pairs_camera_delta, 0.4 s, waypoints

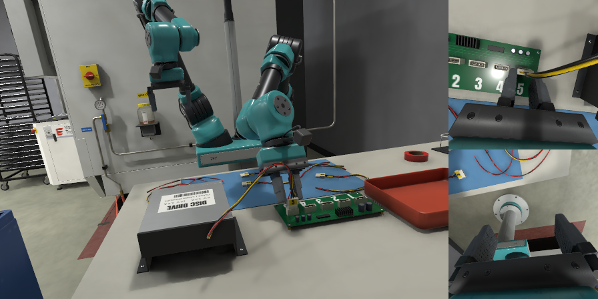R -159 -134 800, 11 96 26, -99 13 -8, 94. L 135 96 553, 15 95 -27, -99 13 -9, 22. Camera 1142, -11 -96 -26

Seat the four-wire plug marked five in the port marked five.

L: position x=+1 y=+7 z=+2 rotation rx=+0.1 ry=+0.0 rz=+0.0 grip=-22
